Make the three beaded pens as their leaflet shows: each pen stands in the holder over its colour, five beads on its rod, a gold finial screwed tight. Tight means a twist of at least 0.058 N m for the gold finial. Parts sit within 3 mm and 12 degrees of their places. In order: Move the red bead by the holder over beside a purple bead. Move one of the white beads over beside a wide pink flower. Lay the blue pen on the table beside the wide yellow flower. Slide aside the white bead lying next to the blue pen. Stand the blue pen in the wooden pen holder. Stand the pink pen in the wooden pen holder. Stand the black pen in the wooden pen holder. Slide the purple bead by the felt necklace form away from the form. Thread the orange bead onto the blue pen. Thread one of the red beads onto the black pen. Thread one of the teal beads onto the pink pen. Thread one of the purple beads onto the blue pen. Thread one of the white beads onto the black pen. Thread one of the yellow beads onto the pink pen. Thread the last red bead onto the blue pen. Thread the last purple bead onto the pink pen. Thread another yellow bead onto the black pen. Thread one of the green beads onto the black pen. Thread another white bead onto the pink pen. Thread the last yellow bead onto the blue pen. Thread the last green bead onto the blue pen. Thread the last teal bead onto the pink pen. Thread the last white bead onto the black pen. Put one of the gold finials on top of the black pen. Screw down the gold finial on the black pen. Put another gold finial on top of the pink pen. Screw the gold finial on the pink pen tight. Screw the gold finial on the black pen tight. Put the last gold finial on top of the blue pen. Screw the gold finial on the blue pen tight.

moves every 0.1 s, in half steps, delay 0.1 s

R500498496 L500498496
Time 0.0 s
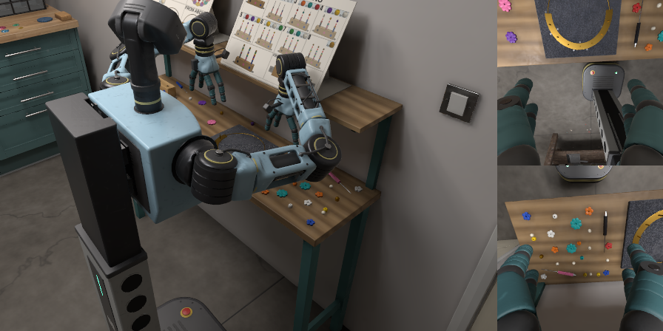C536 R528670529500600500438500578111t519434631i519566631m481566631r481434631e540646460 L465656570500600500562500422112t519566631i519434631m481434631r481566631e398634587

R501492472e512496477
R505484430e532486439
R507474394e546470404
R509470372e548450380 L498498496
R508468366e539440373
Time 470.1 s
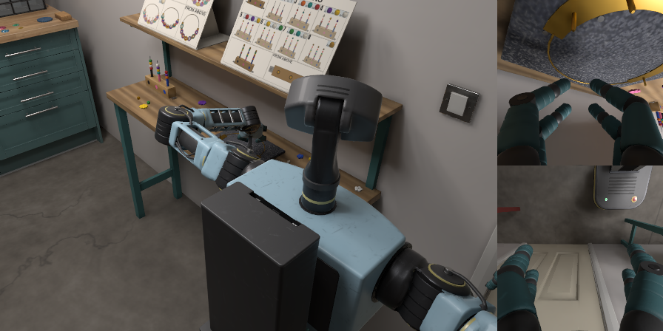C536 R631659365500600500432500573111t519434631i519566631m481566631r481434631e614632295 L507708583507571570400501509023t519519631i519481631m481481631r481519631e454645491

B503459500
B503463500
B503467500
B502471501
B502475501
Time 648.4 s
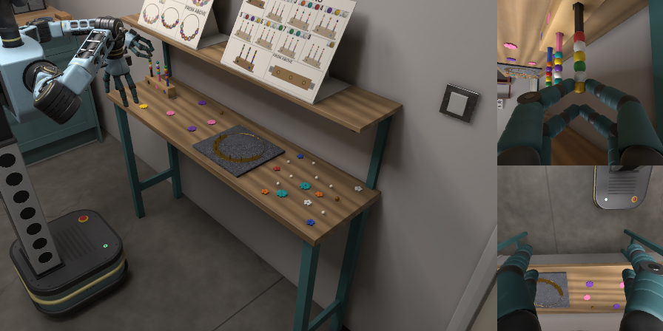C536 R393659572500600500434500575111t519434631i519566631m481566631r481434631e371632504 L383684734582549471533500594009t519512631i519487631m481493629r481506629e265656720

L498494496t500504500i500496500m500496500r500504500
Lt500508499i500493499m500491500r500510500
Lt500508500i500493499m500490501r500511501
Lt500505500i500495500m500491502r500510502
Li500498500
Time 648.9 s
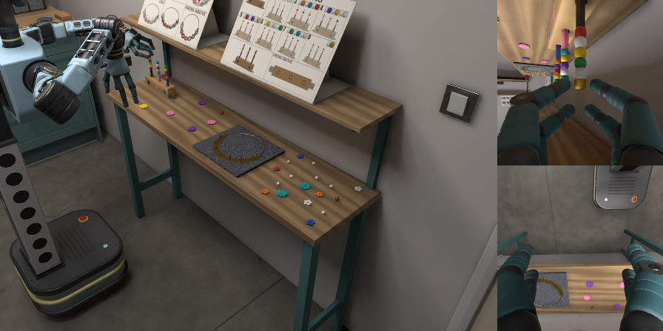C536 R393659572500600500434500575111t519434631i519566631m481566631r481434631e371632504 L383684734581546464541500591026t519521631i519479631m481483630r481517630e269658719

Lr500504501
Lm500498501
hold
hold
L494500499500466502500
L490500499500434502500
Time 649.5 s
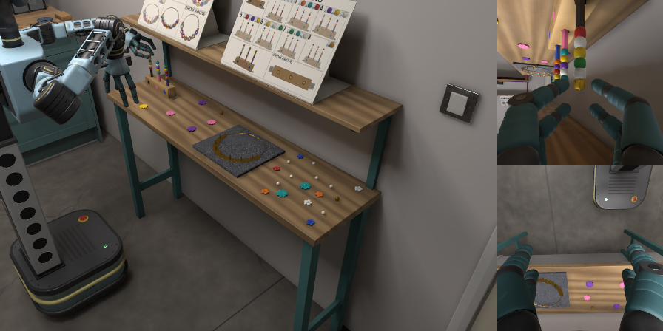C536 R393659572500600500434500575111t519434631i519566631m481566631r481434631e371632504 L383684734582547467537500593026t519521631i519479631m481480631r481520631e268657720

L486498497500422500500
L489494491500430496500
L493494489498442496500
L497498488498446498500
L501500490498436500500
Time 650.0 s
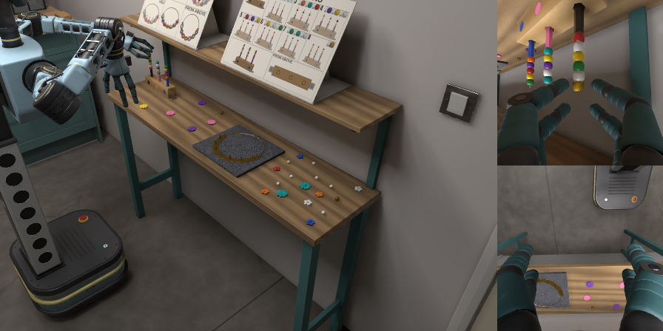C536 R393659572500600500434500575111t519434631i519566631m481566631r481434631e371632504 L381684734587548507493500600026t519521631i519479631m481479631r481521631e258648721

L503496494500418498500
L504490500503402494500
L506486505503392492500t500498500i500503500m500503500r500498500
L506486505503412492500t500496500i500505500m500506500r500496500
L502490502502444496500t500496500i500505500r500496500
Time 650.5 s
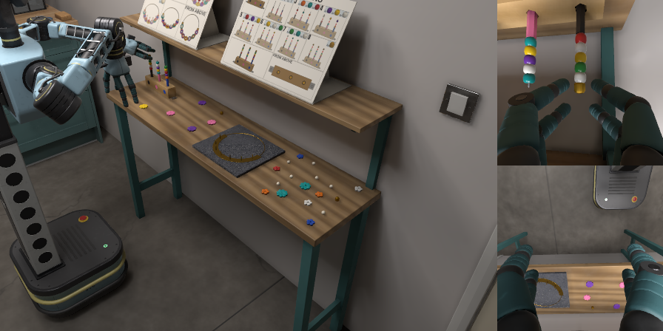C536 R393659572500600500434500575111t519434631i519566631m481566631r481434631e371632504 L382684734566548558434500575023t519519631i519481631m481482631r481519631e271654720

Lt500496500i500505500m500506500r500496500
Lt500496500i500505500m500506500r500496500
Lt500496500i500505500m500505500r500496500
Lt500496500i500505500r500496500
Lt500501500i500501500r500496500
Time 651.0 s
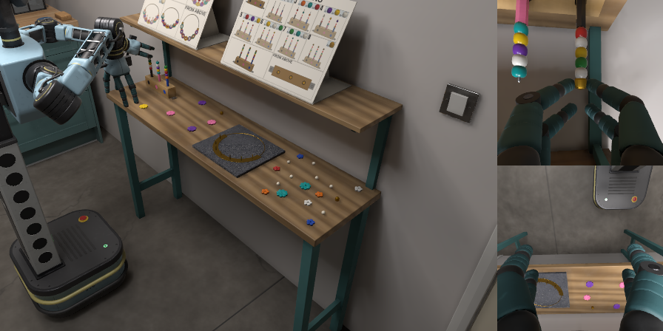C536 R393659572500600500434500575111t519434631i519566631m481566631r481434631e371632504 L382684735560547565426500567012t519514631i519487632m481489631r481513631e275655719

Lt500498499i500504498m500504498r500498499
Lt500495498i500509496m500508496r500494497
Lt500491496i500513494m500512494r500490495
L496500500500524500500m500510495
L494500499500558500500t500492497i500513495e420484512
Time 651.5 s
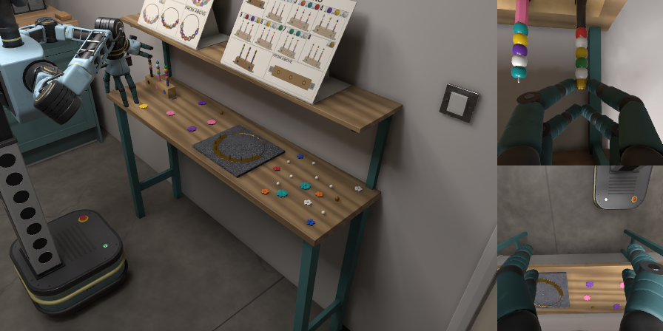C536 R393659572499600500434500575111t519434631i519566631m481566631r481434631e371632504 L382684735561547564428500569009t519513630i519488631m481496628r481508629e274655719

L492502499500588500500m500507497
L490502499498600500500
L492500501498596500500
L495494506498580496500
L497490510499564494500
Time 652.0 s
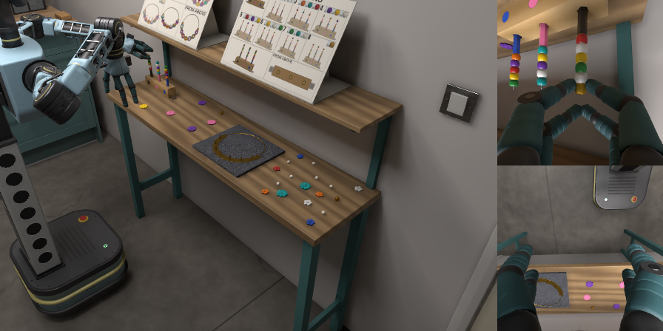C536 R392659572500600500434500575111t519434631i519566631m481566631r481434631e371632504 L382685733584550520477500597008t518513630i519489631m481496628r481508629e260650721

L499490512501556494500
L501492510500564496500e524552498
L504492504500582498500e561570494
L502492498499582494500t500496499i500506498m500503499r500497499e577560492
L501490494497558492500t499500500i500501500m500499500r500499500
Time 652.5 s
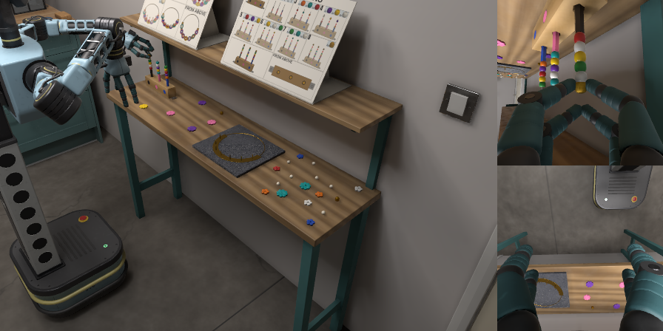C536 R393659572500600500434500575111t519434631i519566631m481566631r481434631e371632504 L382685735584550480523500597008t519513630i519488631m481496628r481508629e262653720

Lt500502500i500498500m500498500r500502500
L498494496t500504500i500496500m500496500r500504500
Lt500507500i500492499m500489501r500508501
Lt500507500m500488501r500509501
Lt500503501m500489502r500508502
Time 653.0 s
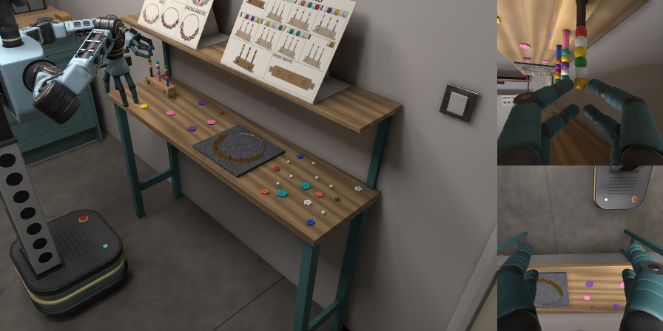C536 R393659572500600500434500575111t519434631i519566631m481566631r481434631e371632504 L382683733581547463541500591020t518518630i519482631m481489629r481513629e269658719

Li500498500
Lm500496501r500503501
hold
Lt500501500
Lr500501500
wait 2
L494502501500464502500
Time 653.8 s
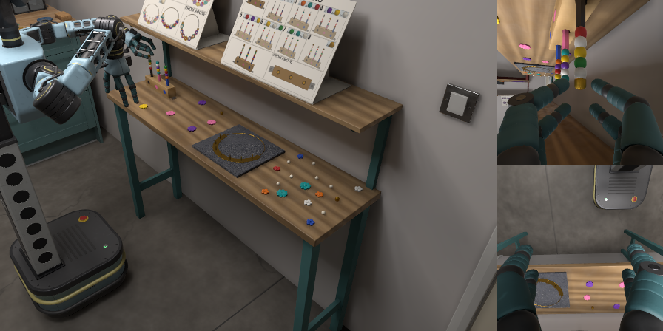C536 R393659572500600500434500575111t519434631i519566631m481566631r481434631e371632504 L383684734581547464541500591026t518521631i519479631m481480631r481520631e269658719

L490502501502432502500
L486500499500420500500e425434508
L487494493500428496500e451428505
L491494489498440496500
L497496488498446496500
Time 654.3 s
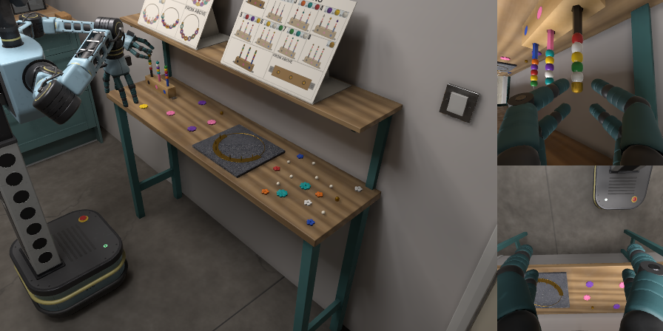C536 R392659572500600500434500575111t519434631i519566631m481566631r481434631e371632504 L381685735587549501499499600026t518521631i519479631m481480631r481521631e259649721

L501498488498436498500
L503496494500420498500
L504490500502402496500
L505486507503392494500t500497500i500502500m500502500r500498500
L506486505503412492500t500494500i500505500m500505500r500495500
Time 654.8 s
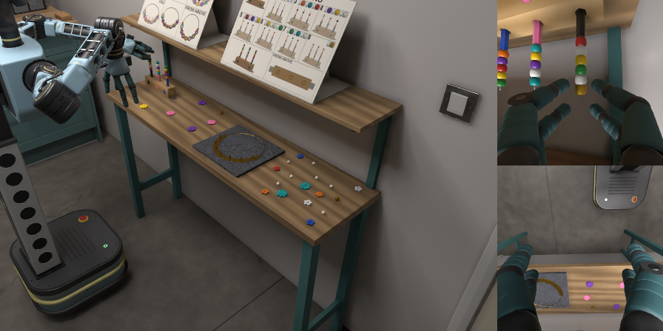C536 R393659572500600500434500575111t519434631i519566631m481566631r481434631e371632504 L381685734572549549444500583025t518521631i519479631m481480631r481520631e267652720

L502490500503444494500
Lt500494500i500505500m500505500r500495500
Lt500494500i500505500m500505500r500495500
Lt500495500i500505500m500505500r500495500
L496500502500500500500t500499500i500500501m500505500r500495500
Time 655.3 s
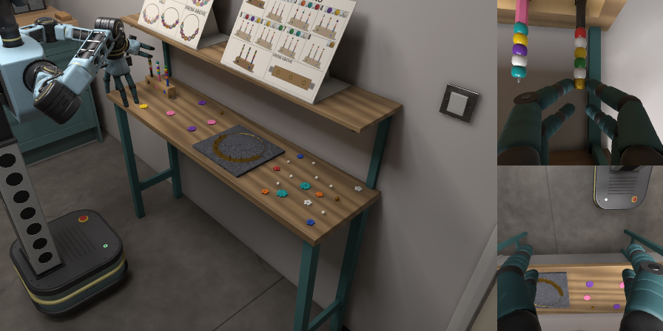C536 R393659572500600500434500575111t519434631i519566631m481566631r481434631e371632504 L382684735560547565426501567012t518513632i519485631m481486631r481514631e275655719

L498502502500524502500t500497499i500504499m500503499r500497499
L496502500500560502500t500494497i500510496m500506497r500494497e427486511
L494502499500586502500t500491496i500515494m500510495r500490495
L490502499498600500500i500514494
Re502498502 L492500501498596498500t500492497i500514494m500507497r500493497e435454503
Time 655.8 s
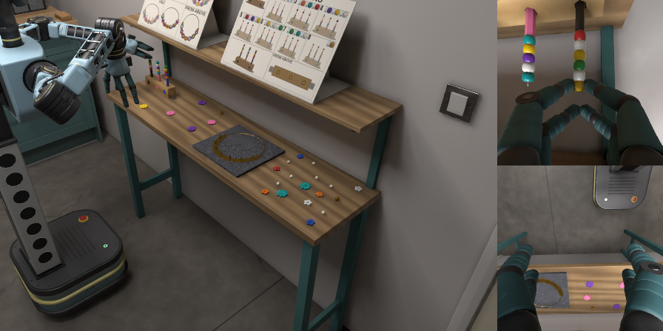C536 R393659572500600500434499575111t519434631i519566631m481566631r481434631e371632504 L382685734578549538457499590008t518510630i519486631m481494628r481506628e263652721

Re502498502 L495494506498580496500e466456501
L499490510499564494500
L501488510501556494500e500522498
Re504504500 L501490508500564496500e522556498
L504494504500582498500
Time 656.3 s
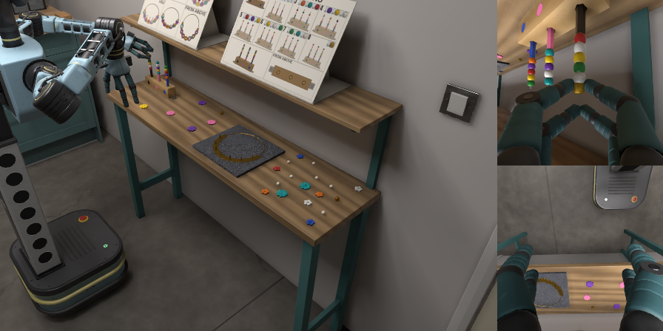C536 R393659572500600500434500575111t519434631i519566631m481566631r481434631e371631504 L382685734587549496505500600008t518511631i519487631m481494628r481506628e260650721

L502492498499582494500t500496499i500507498m500503499r500497499
L503490494497558492500t499500500i500501500m500499500r500500499
Lt500502500i500498500m500498500r500502500
Lt500504500i500496500m500496500r500504500
Lt500509500i500492499m500491501r500509501
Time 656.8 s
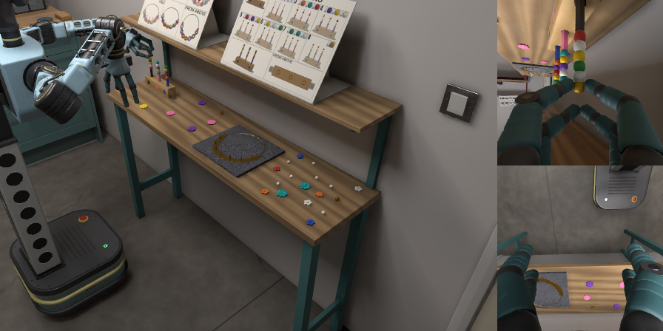C536 R393659572500600500434500575111t519434631i519566631m481566631r481434631e371632504 L383684734581547464540500591012t518513631i519485632m481492629r481508628e269657720

Lt500508500m500490502r500510502
Li500497500m500491502r500509502
Lm500494501
Lm500496501r500504501
hold
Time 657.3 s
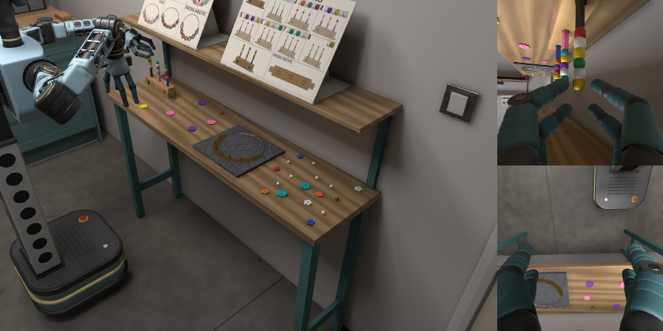C536 R393659572500600500434500575111t519434631i519566631m481566631r481434631e371632504 L383684734581547464541500591026t518521631i519479631m481481631r481519631e269657719

hold
L494502499502464502500
L490502499502432502500
L486498495500420500500
L487494489498430496500
L493494487499442494500
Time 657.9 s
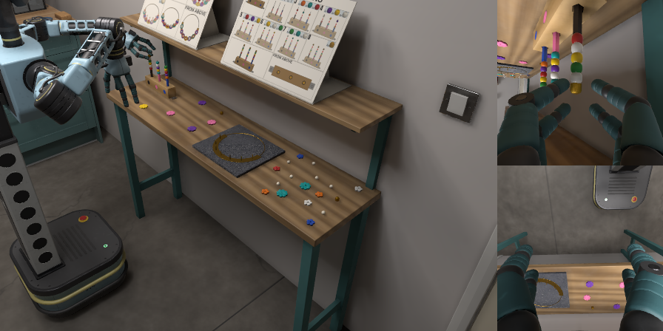C536 R393659572500600500434500575111t519434631i519566631m481566631r481434631e371632504 L382685735587549493508499600026t518521631i519479631m481480631r481520631e259650721

L497498488498446496500
L501498488500434498500
L503494494500416498500
L506488501502398496500
L505486507503392492500t500497500i500504500m500504500r500497500
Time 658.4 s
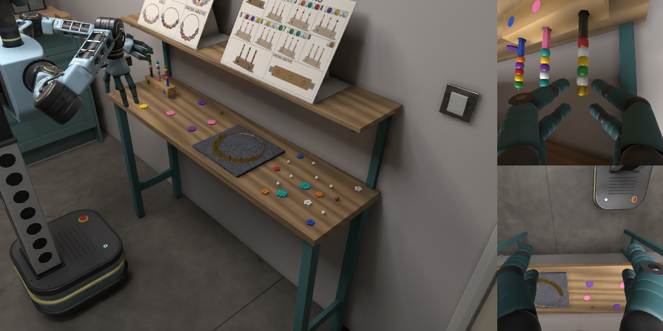C536 R393659572500600500434500575111t519434631i519566631m481566631r481434631e371632504 L381686733582550527469500595026t518521631i519479631m481480631r481520631e260650721

L504488502503414492500t500495500i500505500m500505500r500495500
Li500506500m500505500
L498496500502476498500t500495500i500506500m500505500r500495500
Lt500495500i500505500m500505500r500495500
Lt500495500i500505500m500505500r500495500
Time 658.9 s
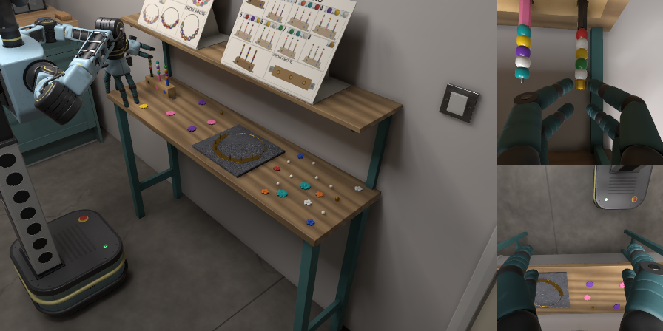C536 R393660572499600500434500575111t519434631i519566631m481566631r481434631e371632504 L382684734560547565427500568015t518516631i519485631m481485631r481516631e275655719

L496500502500500500500t500499500i500502500m500501500r500499500
L496500502500528500500t500497498i500507497m500505498r500496498e461486508
L494502501498562502500t500494497i500512495m500509496r500492496
L492502501498588502500t500492496i500514493m500511494r500489495
L490502501498600502500i500513494m500508496
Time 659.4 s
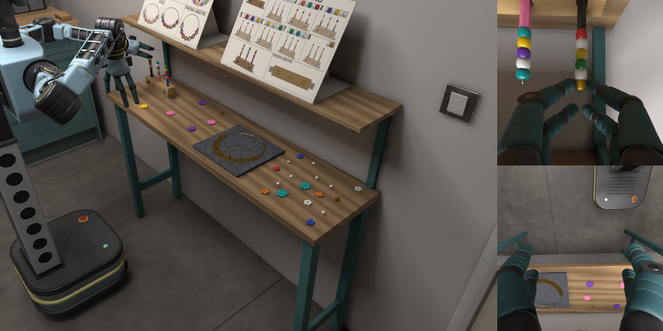C536 R393660572499600500434499575111t519434631i519566631m481566631r481434631e371632504 L382684734567547557435500576010t518513631i519488631m481492630r481509629e271654720

Re502498502 L492498503498594498500t501492497i500513494m500506497e438454502
Re502498502 L495494506498578496500i500513495e468458501
L499490510501564494500
L501490510501556494500e500528498
L501492510500566496500
